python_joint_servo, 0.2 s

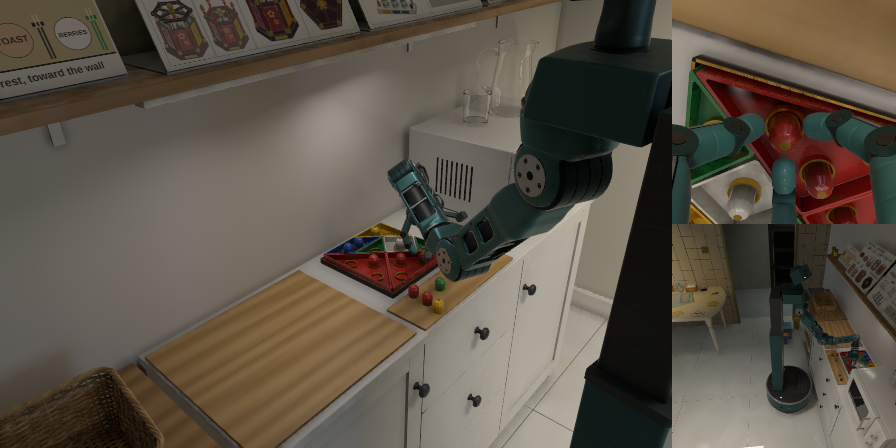R joints 16 33 81 -40 -101 -115, 528 -198 841, 0 0 -100, 7 100 0, 33, tips 0 -25 152, 21 12 152, -22 12 152. Torso joints 626. Base. Camera -306 685 1568, 71 -52 -47, -60 -80 -4
arm.servo_j([0.275, 0.582, 1.419, -0.694, -1.767, -2.002])
arm.gripper.move(0.033)
arm.move_thumb(0.000, -0.025, 0.152)
arm.move_index(0.021, 0.012, 0.152)
arm.move_middle(-0.022, 0.012, 0.152)
torso.move(0.626)
base.move(0.000, 0.000, 0.000)

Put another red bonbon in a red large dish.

arm.servo_j([0.275, 0.599, 1.455, -0.702, -1.806, -2.037])
arm.gripper.move(0.034)
arm.move_thumb(0.000, -0.024, 0.152)
arm.move_middle(-0.022, 0.013, 0.152)
